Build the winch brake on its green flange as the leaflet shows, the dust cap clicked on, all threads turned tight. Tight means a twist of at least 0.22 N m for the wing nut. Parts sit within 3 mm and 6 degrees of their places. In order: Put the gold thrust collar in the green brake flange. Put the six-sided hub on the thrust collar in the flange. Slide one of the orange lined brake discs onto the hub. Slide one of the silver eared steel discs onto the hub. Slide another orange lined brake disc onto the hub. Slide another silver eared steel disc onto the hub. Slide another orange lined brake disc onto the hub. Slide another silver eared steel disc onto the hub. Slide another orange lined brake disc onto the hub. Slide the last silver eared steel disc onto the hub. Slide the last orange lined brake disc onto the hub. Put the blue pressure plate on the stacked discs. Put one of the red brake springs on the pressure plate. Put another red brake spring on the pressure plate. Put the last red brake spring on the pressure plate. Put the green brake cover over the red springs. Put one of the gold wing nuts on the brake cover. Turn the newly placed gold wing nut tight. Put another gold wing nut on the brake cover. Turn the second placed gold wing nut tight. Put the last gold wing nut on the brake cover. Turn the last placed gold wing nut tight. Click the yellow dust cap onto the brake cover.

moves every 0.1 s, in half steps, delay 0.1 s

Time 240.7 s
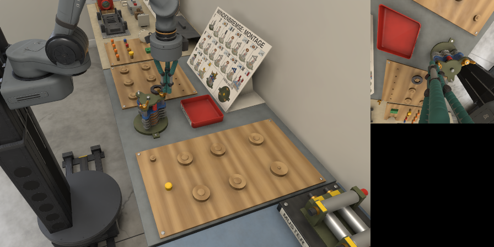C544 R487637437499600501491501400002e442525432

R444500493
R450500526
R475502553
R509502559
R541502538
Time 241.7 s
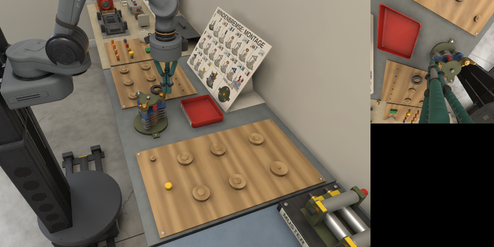C544 R487637436500600500492500400002e442525432

R444500493
R451500529
R475502553
R510500557
R541500538501498503500
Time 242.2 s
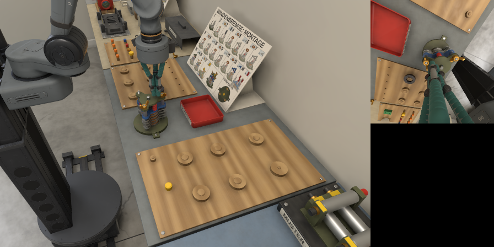C544 R477637436501600500492500400002e434522432

R561500506
R553502472
R528500450
R510486459
R498474479498500499535
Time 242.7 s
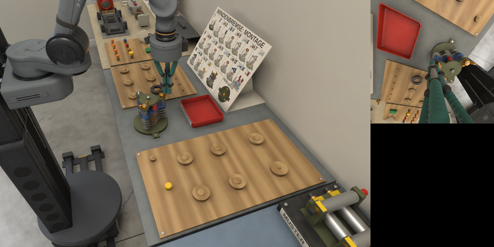C544 R487638437499600501493501400002e442525432

R480476504
R463484518
R471492514
hold
R502502501500500500500
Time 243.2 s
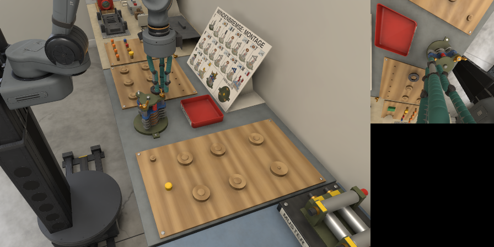C544 R482633436500600500493500400026e435523432

R502502501
hold
hold
hold
R500508500500506500500
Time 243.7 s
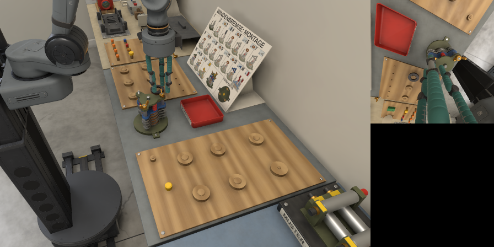C544 R482633436500600500493500400037e435523432

R500516500500516500500
R500524500500526500500
R500528500500530500500
R500524500500524500500
R500514500500516500500
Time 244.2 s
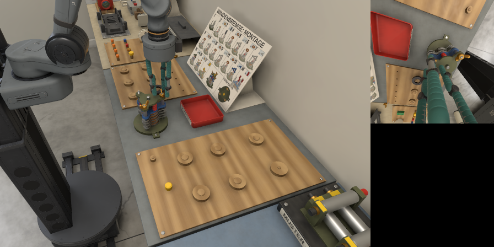C544 R482638436500600500476500403037e438524433

R500506500
hold
hold
R500500500500500500463
hold
hold
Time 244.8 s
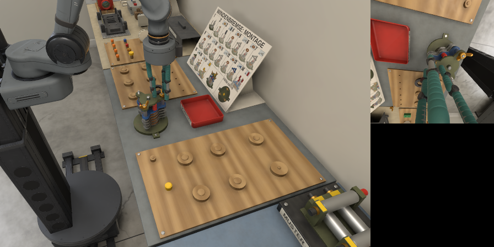C544 R482640436500600500469500405037e440524433

hold
hold
hold
hold
hold
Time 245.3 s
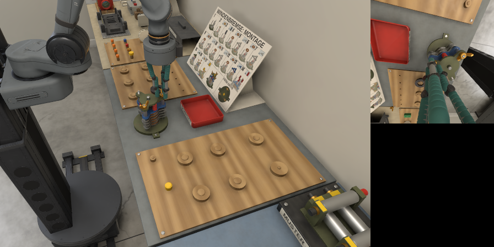C544 R482640436500600500469500405019e440524433

hold
hold
R498500499500534500500
R498500499500570500500
R498500499498584499500
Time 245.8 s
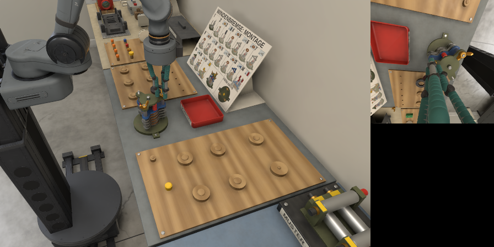C544 R482640436500600500460500408018e440524434

R498500499498582499500e497500503
R498500499498566499500
R498500499498550499500
R498500499498542499500
R498500499498540499500
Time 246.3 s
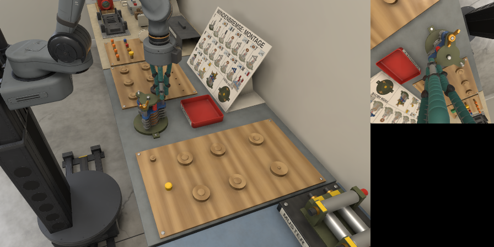C544 R482640436500600500413500451018e440524435

R500500500498538499500
R499500502498538499500
R499500502498540499500
R499500502497540501500
R499500502497540501500
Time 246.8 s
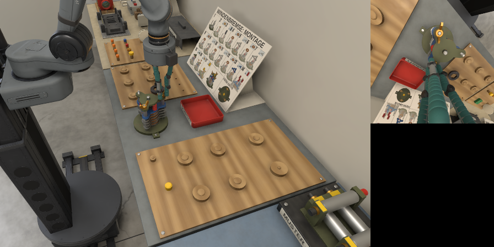C544 R482640436500600501401500486018e440524436

R499498502497538501500
R499498502498530499500
R500500500500494500500
hold
hold
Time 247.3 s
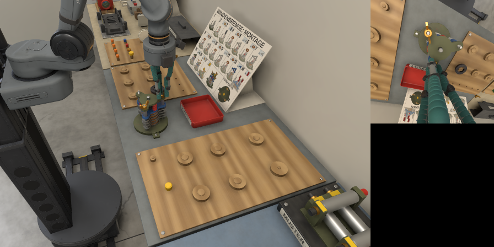C544 R482640436500600501400500508018e440524437

hold
hold
R500500500500502500500
R500500500498506499512
R500500500498506499500
hold
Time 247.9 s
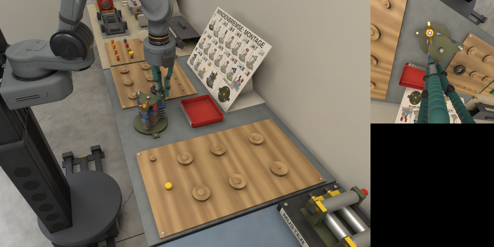C544 R482640436500600501400500508019e440524437

R499500502500502500500
hold
hold
R500496500
R500476500
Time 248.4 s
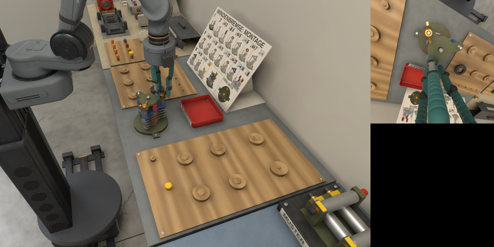C544 R482640436500600501400500509030e440524437

R501454504500500500504
R502448526500494500500
R504456554500488500500
R507474580500484500500
R508492597499484502500
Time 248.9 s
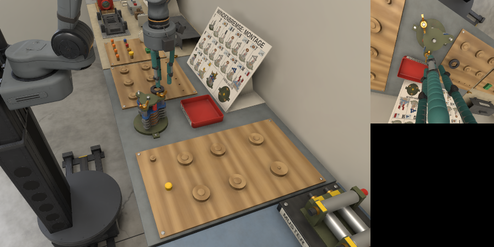C544 R483629444500600501400500503034e434522440

R509502601499484502500
R509508601500484500500
R509512601501482498500
R509514599501482498500
R509516599502484501500
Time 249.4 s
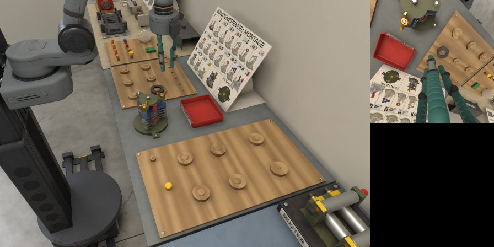C544 R485630471500600500401500487034e437523454

R507518599502484501500
R507518599501484498500
R507520599501482498500
R507522599503482499500
R510522597503484499500
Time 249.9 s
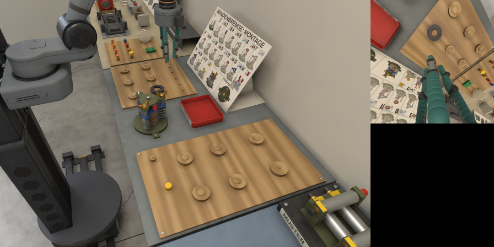C544 R487635498500600499404500472034e444529471

R510522595501484498500
R510524597500484500500
R507526599502484501500
R508528597503484499500
R510530595503482499500
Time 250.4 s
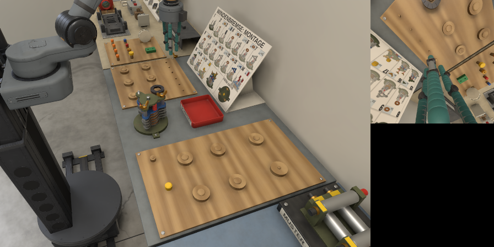C544 R489642525499600499409499458034e449539490

R510530595501482498500
R510532595501484498500
R509532593503484499500
R508530582503486499500
R508526569503488499500
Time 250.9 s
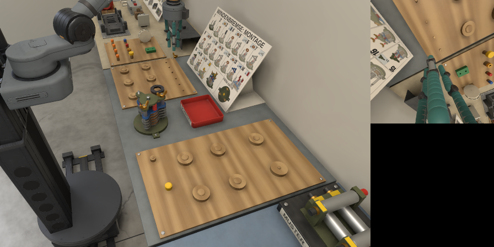C544 R491651550499600499417499444034e452556509

R507520550503490499500
R505514533
R504506516
R503502505501500498500
hold
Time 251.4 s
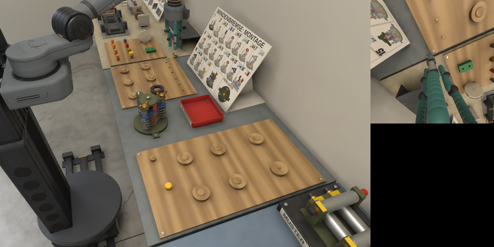C544 R492655560500600499420499439034e453569518

hold
R503516503502496501509
R507534504502494501500
R507538504500496500500
R505534506500496500500
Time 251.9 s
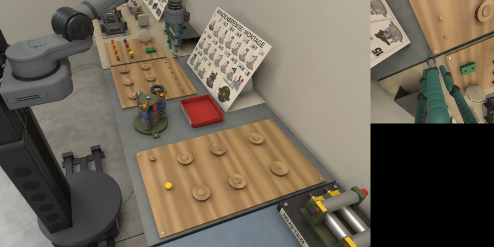C544 R493660560500600500422500437043e453571518

R503534505
R502534501
R502528501
R502522501
R500510500
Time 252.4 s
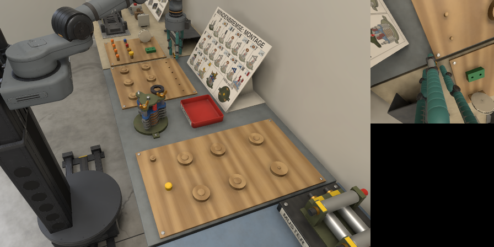C544 R493668561500600500423500436043e454578519

hold
R500500500
R500500500500500500460
R500500500500500500460
R500500500500500500460
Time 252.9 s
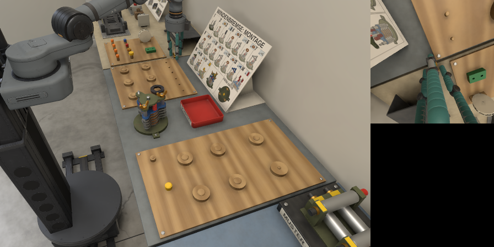C544 R493669561500600500423500436039e455579520

R500500500500500500464
hold
hold
hold
hold
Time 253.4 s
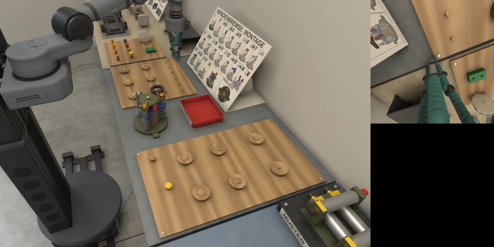C544 R493669561500600500423500436019e455579520

hold
hold
R500482500
R499464496
R494454477
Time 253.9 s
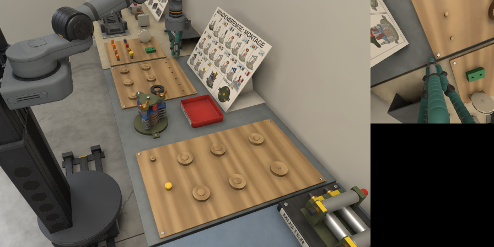C544 R493666561500600500423500436018e454578519

R487456454
R480456429500502500500
R475460413
R473462406
R471466403e488430429
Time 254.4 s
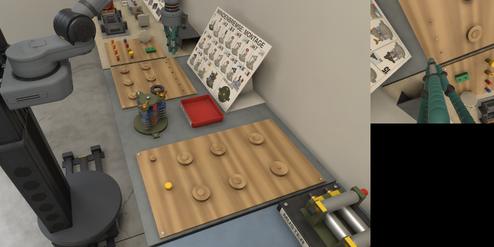C544 R489655545501600501423502437018e452555509

R471470403497502503500
R471472403
R471472403
R471474405
R473476404497502501500
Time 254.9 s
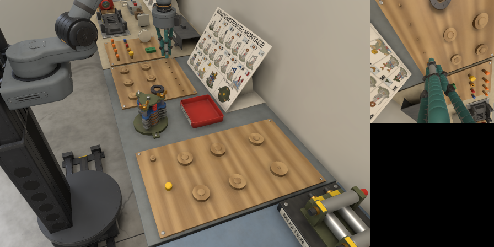C544 R482646519501600501422502437018e447537489

R473476404
R471476403
R471476403
R473478404497502503500
R473480404
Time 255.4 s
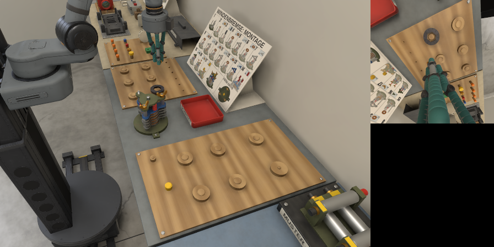C544 R475639494502600501421502438018e439527469

R473480404499502502500
R473480404
R473482404
R474484402
R473484404497502501500
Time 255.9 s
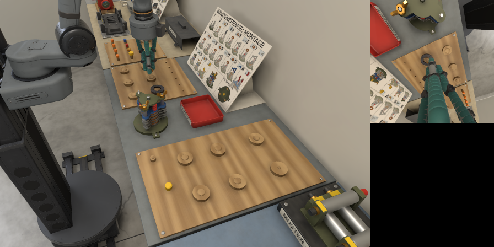C544 R468634468501600501421502439018e428521450

R473486404e461494438
R475492413e468496446
R478498422e473500458
R486508443497502501500e489502469
R490514464e503502476
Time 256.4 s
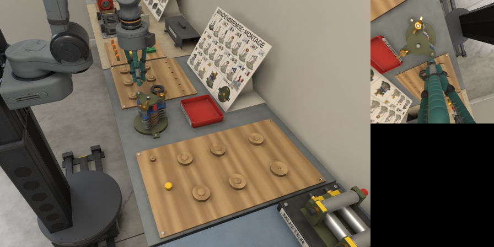C544 R461632444501600501420501440018e417520434

R495514482e510500486
R500512494e511500493
R500508500e507502498
Re502502501
hold
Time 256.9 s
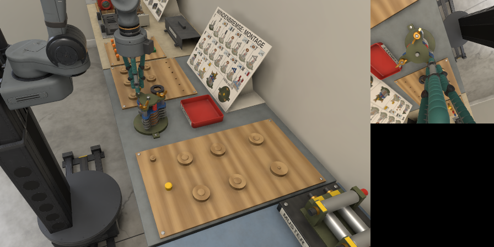C544 R460635441501600500420500440018e419520431

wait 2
R502502501502500501500
R502506501
R500508500
R500508500e509502492
R500508500e509502490
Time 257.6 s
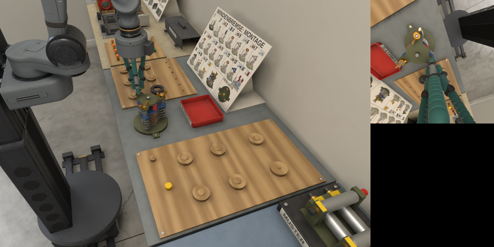C544 R461636441500600500420500440018e420520431

R500508500e511502493
R500508500
R500506500
R500500500
hold
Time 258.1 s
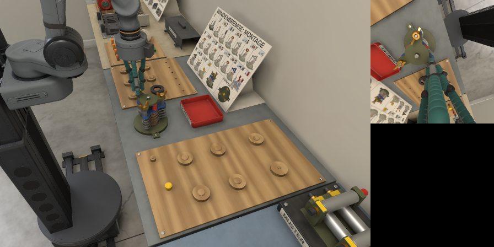C544 R460638441500600501420501440018e422520429

hold
hold
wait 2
R500500500500546500500e503502490
R500500500500594500500e503502482
R501500498502610501500e502504480
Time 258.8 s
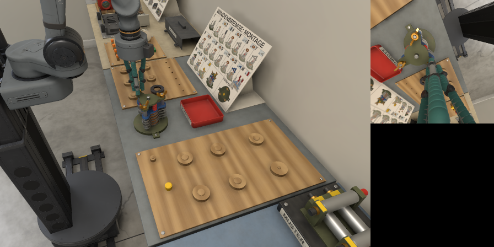C544 R461638441500600500413501452018e422520428

R501500498501604503510e501506482
R499500497499566502509
hold
R499500497500504500500
hold
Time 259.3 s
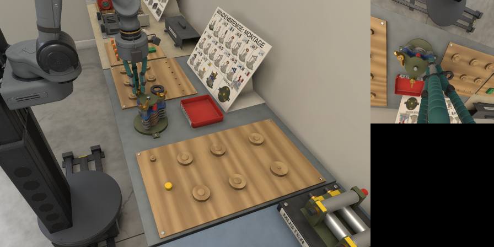C544 R461638441501600501402500520018e422521426

hold
hold
hold
R500496500
R502478501
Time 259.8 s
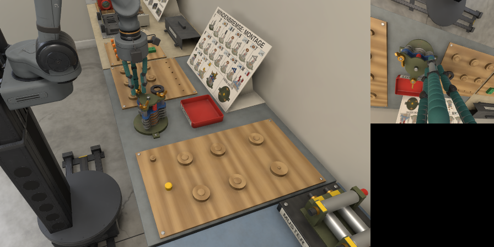C544 R461638441501600501402500520027e422521425

R501462498499500502473
R480474502e472496483
R462494507e472498483
R469502505e482498490
R487504502
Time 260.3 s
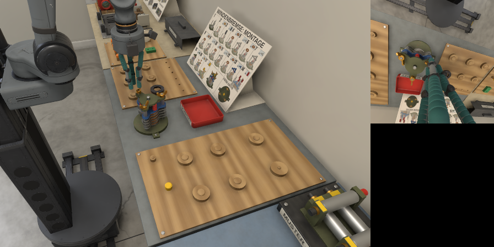C544 R457633441500600500402500520014e416520422

R499514502
R503524503500498500500
R520518517500488500500e532510510
R539506529500476500500e540514514
R551500512500470500500
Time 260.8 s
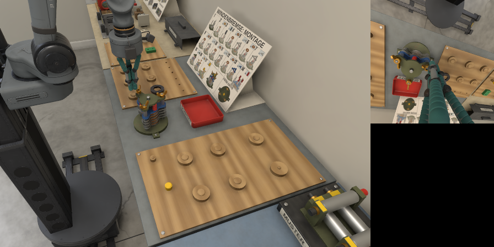C544 R457636443500600500401500516002e419521423

R555500485501470498500
R532500458503470499500
R497500441501470498500
R464498453501470498500
R445500481500470500500
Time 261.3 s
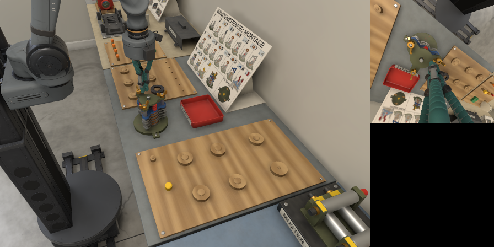C544 R465637438500600501401500489002e424523422

R446502519497470503500
R464500548499470504500
R501500552499472502500
R534500546502470501500
R555500519502470501500
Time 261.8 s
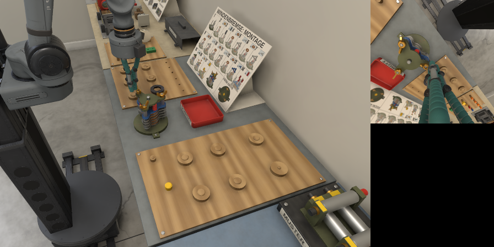C544 R456637442500600499407499462002e419522423

R557500486503470499500
R535500454501470496500
R502500440501470496500
R467500456501470498500
R443502480498470499500
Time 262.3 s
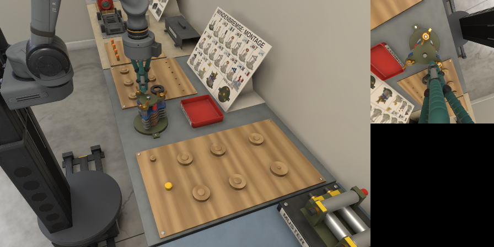C544 R466637438500600501422500438002e424523422

R447502517497472501500
R466500544499470502500
R502500555501470504500
R531500549501470503500
R553500518502470501500
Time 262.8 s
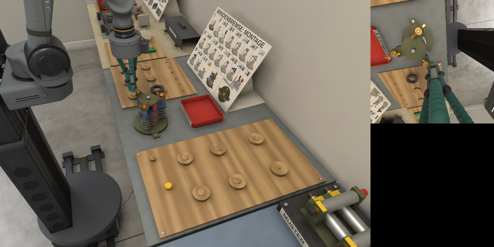C544 R457637442500600499442499419002e420522423

R557500484503470499500
R533502454501472498500
R501500442501472498500
R466500454499470497500
R444500478498470499500
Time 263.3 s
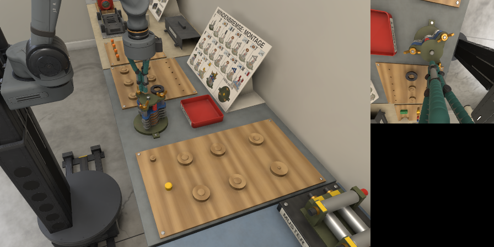C544 R466637439499600500467500406002e425523422

R447500515497470501500
R465502546499470504500
R499502556501470504500
R531500547501472503500
R552500516502470501500
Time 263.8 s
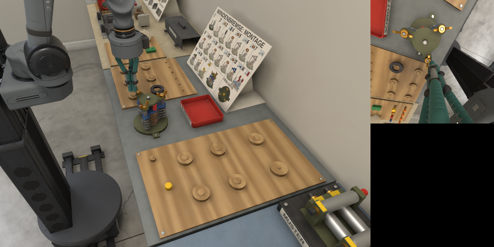C544 R457637442500600499494499400002e420522423

R557500484503470499500
R534500456503470499500
R501500444501472498500
R464500453499472497500
R447498475498472499500
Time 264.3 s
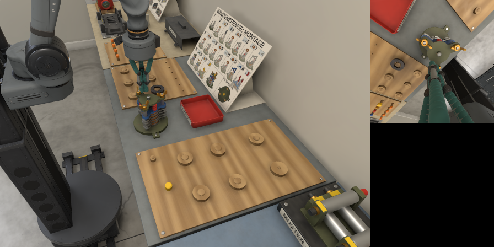C544 R466637438500600501522501402002e425523422

R458488493497482503500
R482476505499494504535
R508476521
R521486534
R516494528
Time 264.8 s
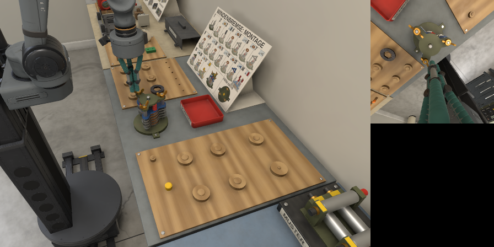C544 R459633437500600500534500406007e417521419

hold
hold
hold
hold
hold
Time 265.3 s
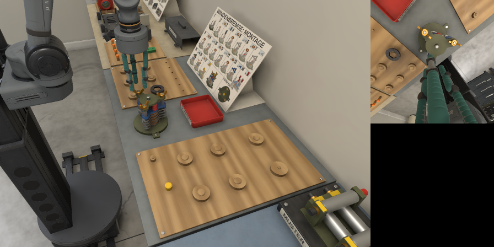C544 R461632440500600500534500406037e419522421

R500508500500504500500
R500516500500510500500
R502524501500516500500
R501528503500518500500
R499524502500516500500
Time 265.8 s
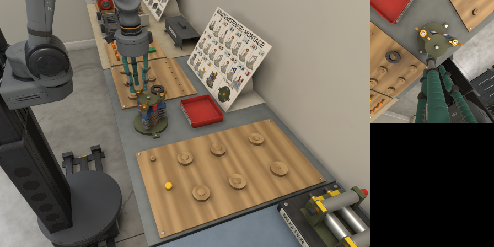C544 R461636440500600500528500404037e421522422

R500514500500510500500
R500506500
R500502500
R500500500501500498500
R500500500501500498463
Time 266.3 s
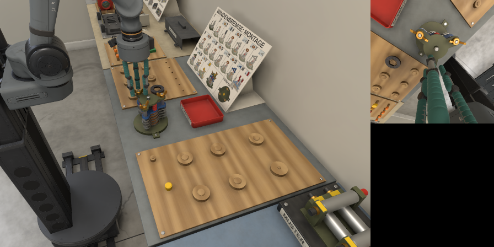C544 R461639441499600500520500402037e424523424

hold
hold
hold
hold
hold
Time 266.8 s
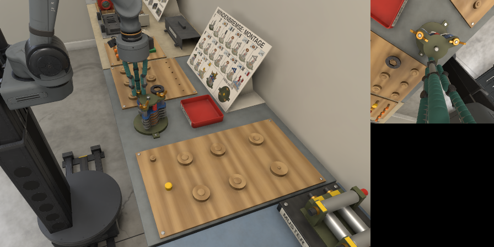C544 R461639440500600500520500402020e423523423

hold
hold
hold
hold
R499500502498540499500e499504497
